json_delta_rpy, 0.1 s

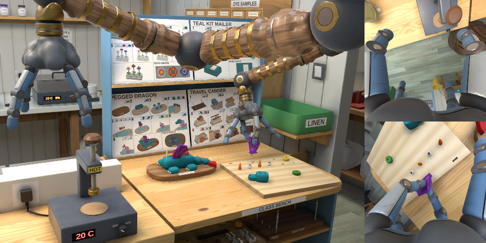R 546 -530 966, -36 26 -90, 74 -50 -44, 3, tips 0 -12 179, 137 0 165, 0 11 180, -140 0 163. L 675 448 1257, 0 0 -100, 0 -100 0, 195, tips 0 110 179, 110 0 179, 0 -110 179, -110 0 179. Base. Camera -66 1056 1490, 51 -82 -26, -84 -54 4

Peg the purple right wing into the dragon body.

{"right": {"position": {"x": 8.7, "y": 9.7, "z": 18.4}, "rotation": {"roll": -0.1, "pitch": -0.1, "yaw": 0.2}, "grip": 0.00}}
